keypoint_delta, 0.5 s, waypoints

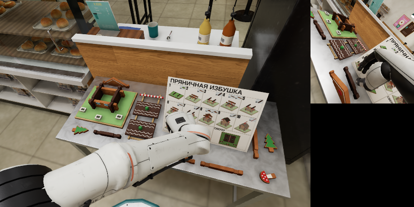R 29 730 361, 3 100 6, -24 -5 97, 26, tips 21 43 177, 34 90 178, 9 90 178, -14 57 93, -30 56 84. Base. Camera 837, -7 80 60, 100 9 0

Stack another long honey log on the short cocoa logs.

R665521401478498492511502485t500501500r500500500l500500500 B500500500
